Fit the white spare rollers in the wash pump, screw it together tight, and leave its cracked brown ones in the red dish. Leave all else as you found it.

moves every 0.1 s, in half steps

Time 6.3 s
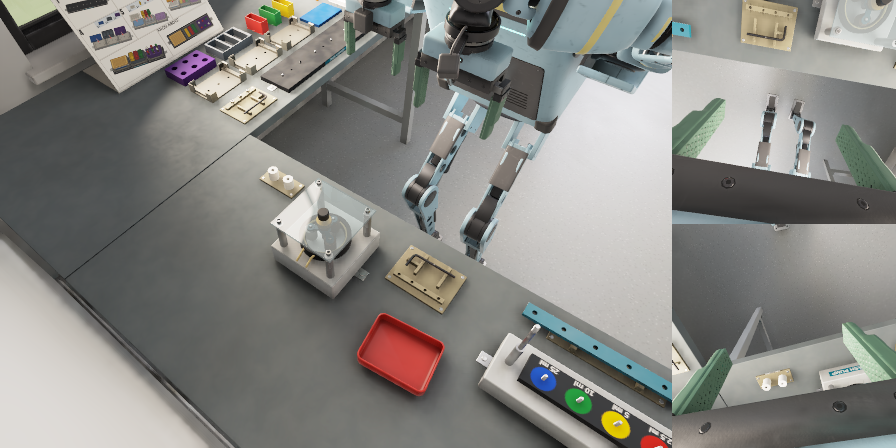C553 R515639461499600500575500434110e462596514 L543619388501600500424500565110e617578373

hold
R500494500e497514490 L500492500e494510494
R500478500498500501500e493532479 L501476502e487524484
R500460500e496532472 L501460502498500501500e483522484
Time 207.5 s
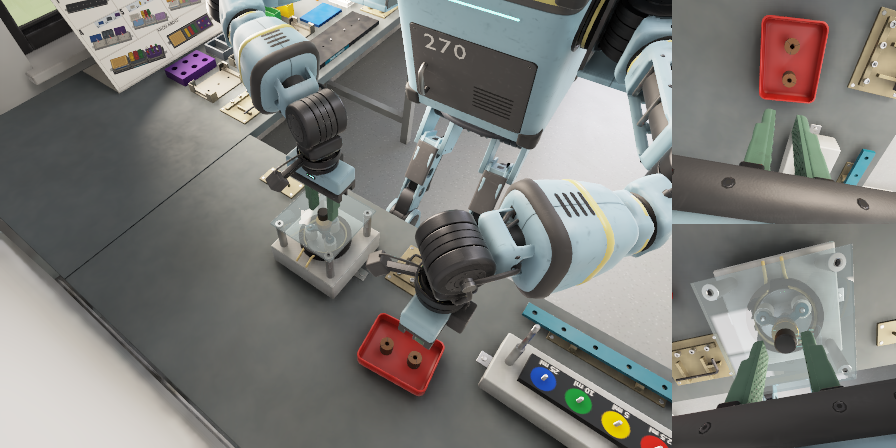C553 R489663380499600500420499559034e454592446 L530660317500600500561500579018e604605339

R541468483500464500500
R572482468500436500500
R590496461500418500500
R592504460500412500500e557506442
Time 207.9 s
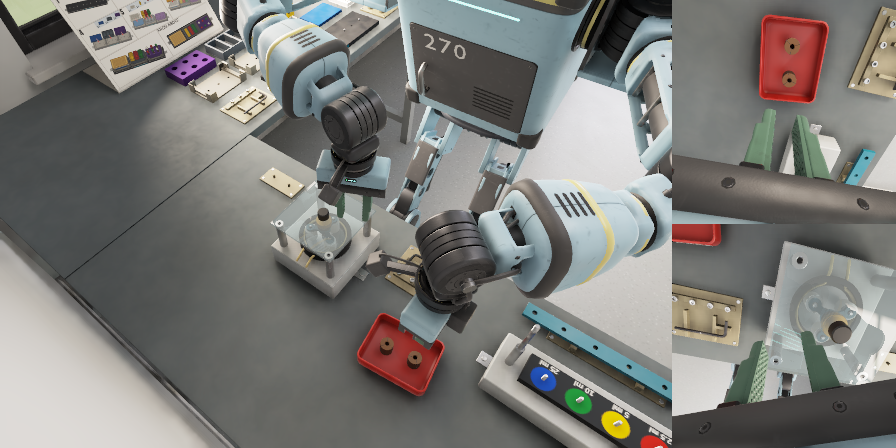C553 R505660373499600499401499513034e462591438 L530660317500600500561500579018e604605339

R585516463500412500484
R573532467500412500500
R561554474500412500500
R548574479500412500500
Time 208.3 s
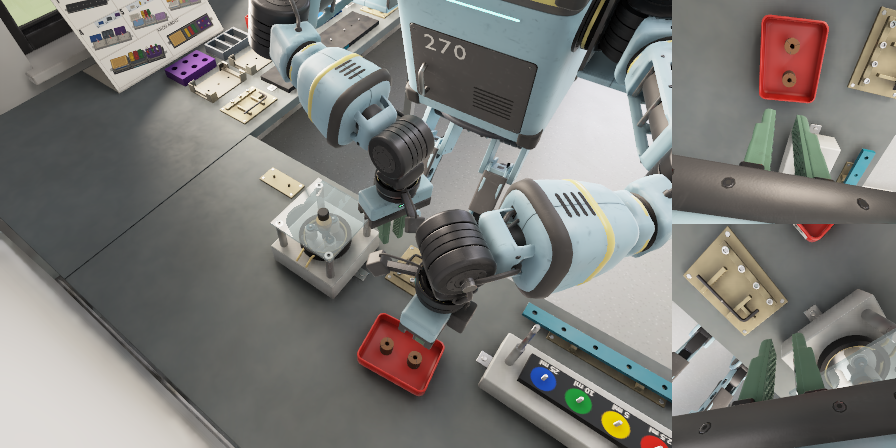C553 R520669367499600500415499448018e474597427 L530660317500600500561500579018e604605339

R536582483500424500500
R524576489500446500500
R513564495500468500500
R504556498
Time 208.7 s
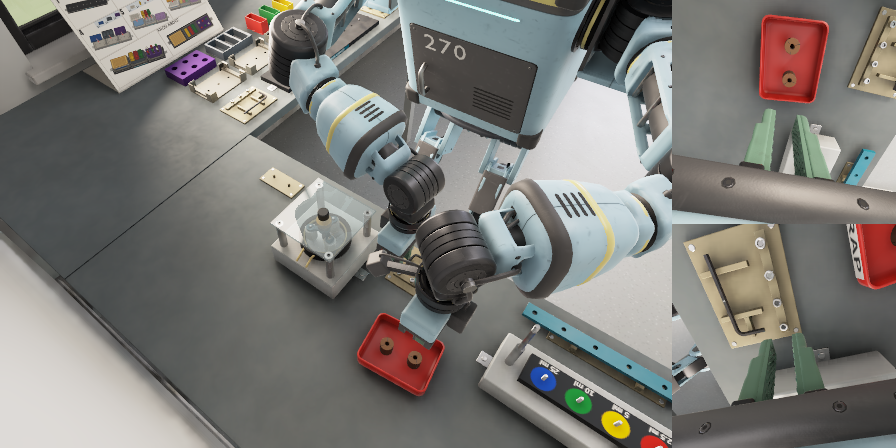C553 R524685364498600501438500421018e481607423 L530660317500600500561500579018e604605339

R502540499497498499500
R500518500
R498502501500500500500
hold
hold
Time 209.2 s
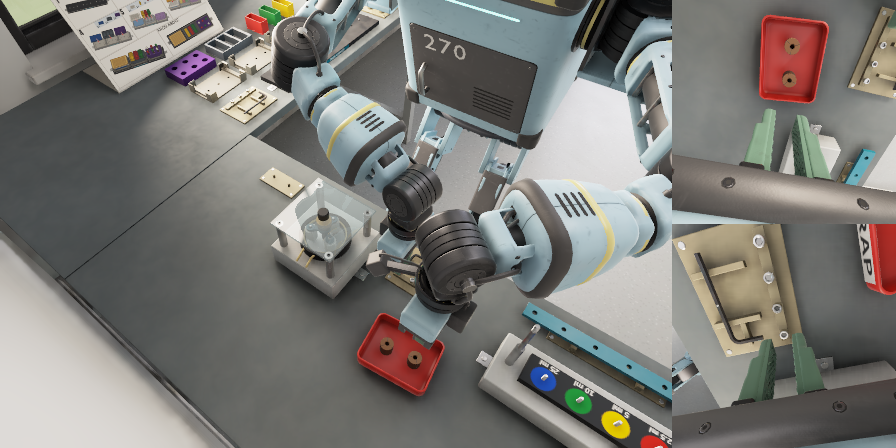C553 R524689365499600500439499421018e482610423 L530660317500600500561500579018e604605339

R500518500
R502536499
R502534499
R500522500
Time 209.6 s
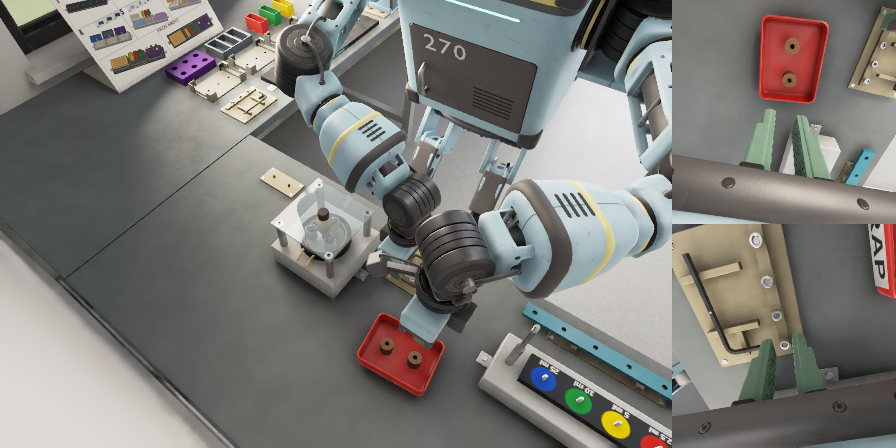C553 R525694364499600500439499421018e483614423 L530660317500600500561500579018e604605339

R500512500
hold
R500500500
hold
R500500500500500500482
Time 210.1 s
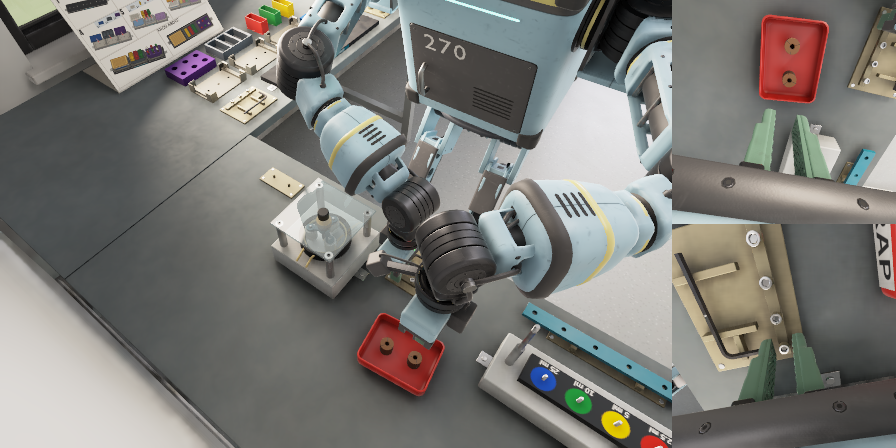C553 R525696364499600500439499421018e484615423 L530660317500600500561500579018e604605339

hold
hold
hold
R500498500
R500488500
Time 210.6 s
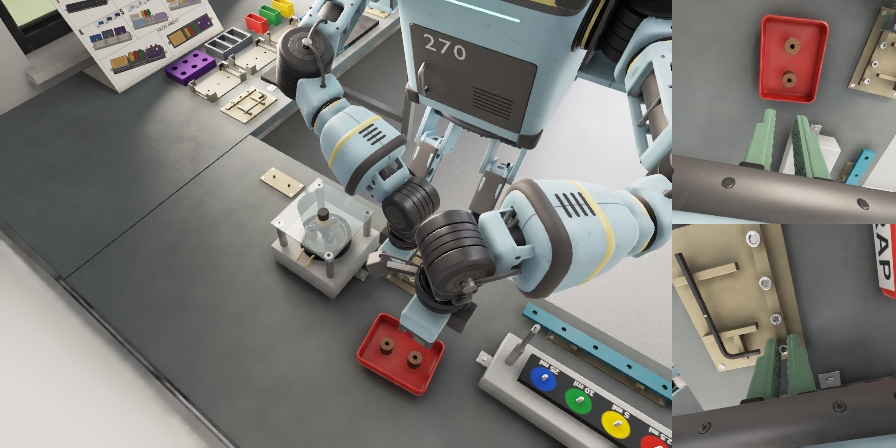C553 R525696364499600500439499421009e484615423 L530660317500600500561500579018e604605339

R498474501500498500500
R495452503500484500500
R488430504500464500500
R481412508500432500500
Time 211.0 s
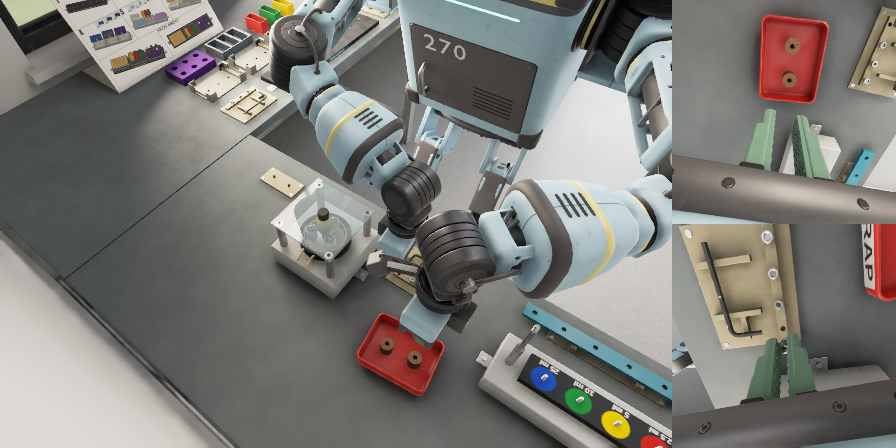C553 R523685365499600500450499413009e480608424 L530660317500600500561500579018e604605339

R474404512500404500500e466438516 L501504506
R467404518502394499500e462440523 L510524540e520506496
R462414527503392501500e461454528 L519544578
R453434539501390502500e451464540 L523552597
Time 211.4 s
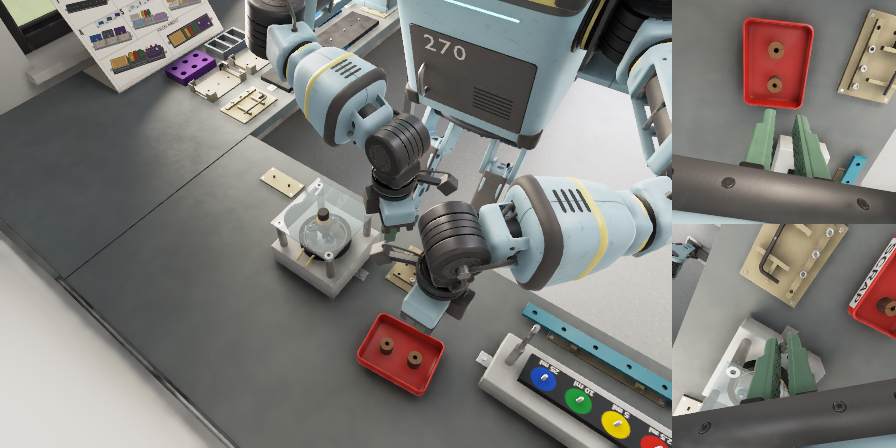C553 R517665369499600500524500403009e472596429 L532665326500600500561500579018e608607339

R444458553500390500500e442474549 L523552597
R435478565502390499500 L522554595500500500500
R429490575503390501500 L521554593
R428494577501392502500 L517550573
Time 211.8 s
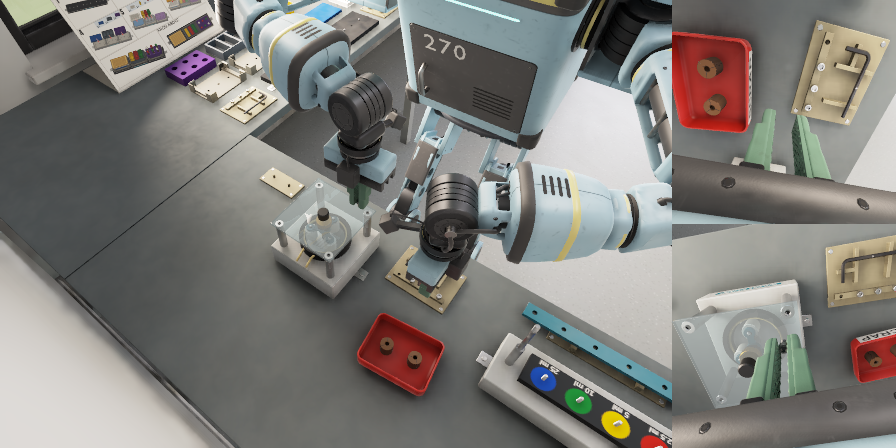C553 R503658383499600500588501453009e457593442 L537676347500600499561500579018e613613339

R430498576500394500500 L513552554
R432502573502396499500e449500582 L507552530
R437504568503400501500e459498576 L501548511
R457514546501432502500 L501532502
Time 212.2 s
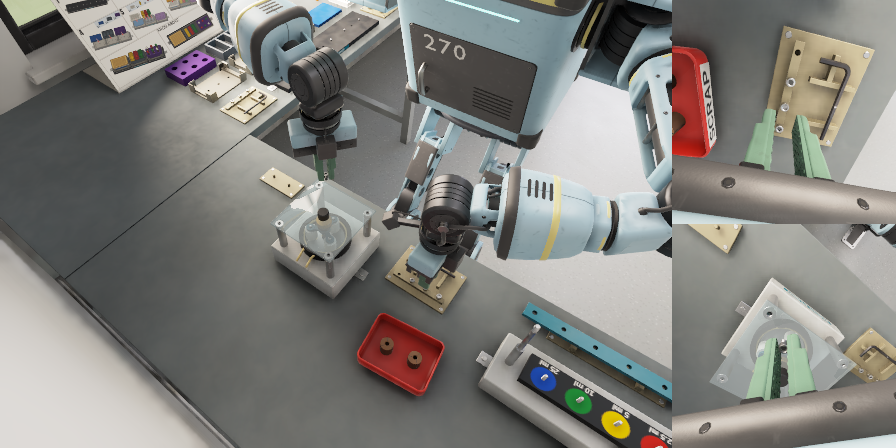C553 R488658399499600500596501529009e445593461 L539687355500600500561500579018e613620340

R481528519 L500512500
R496526505 L501502497
hold
R500502500500500500500
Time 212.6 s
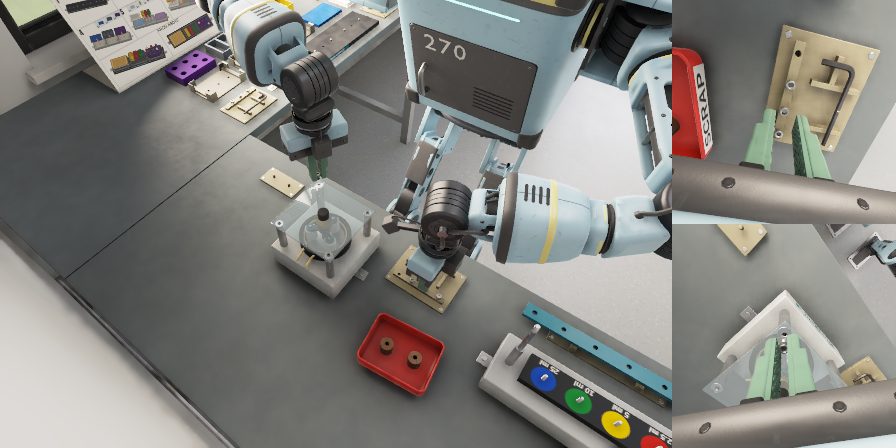C553 R486663402499600500592501540009e444595464 L539689355500600500561500579018e613620340

R500500500
L500502500
L500516500
L500532500
L501534502
